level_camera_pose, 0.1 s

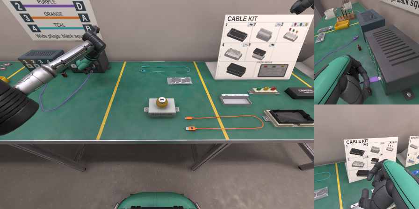R 335 65 359, -34 90 26, 62 0 78, 11, tips 17 29 106, 17 65 107, 6 43 74, -10 40 66, -21 39 60. L -351 345 547, -2 92 39, 100 0 7, 0, tips 18 -40 107, 19 -50 108, 7 -45 63, -10 -44 56, -22 -42 51. Base. Head 0 35. Camera 390, 0 76 65, 100 0 0
R584516340466590526562500578011t500500500i500500500m500500500r500500500l500500500 L412586387498592539600500507000t500500500i500500500m500500500r500500500l500500500 B500500500 E500500

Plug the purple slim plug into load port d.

Rt500499500l501500499 L413586388503591541599492509001t503480487i504518485l501500500
